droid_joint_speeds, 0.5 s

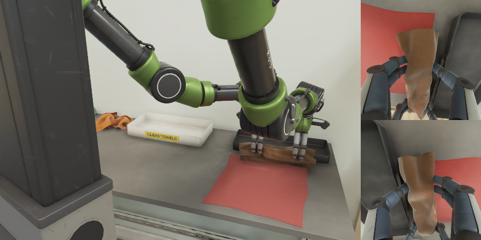R joints -2 30 59 13 -54 159, 706 -179 64, -4 -1 -100, -94 -33 4, 44, tips 0 -30 144, 12 30 146, -12 32 146. L joints -29 37 49 -31 -62 -123, 660 -47 63, -4 -2 -100, 94 33 -5, 43, tips 0 29 144, 12 -31 146, -12 -31 146. Torso joints 743. Base. Camera -298 -452 566, 72 58 -37, 63 -78 0

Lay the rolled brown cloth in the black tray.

[0.00, 0.00, 0.00, 0.00, 0.00, 0.00, 0.77, 0.000, 0.000, 0.000, 0.000, 0.000, 0.000, 0.000, 0.000, 0.000, 0.00, 0.00, 0.00, 0.00, 0.00, 0.00, 0.78, 0.000, 0.000, 0.000, 0.000, 0.000, 0.000, 0.000, 0.000, 0.000, 0.000, 0.026, 0.009, 0.000]
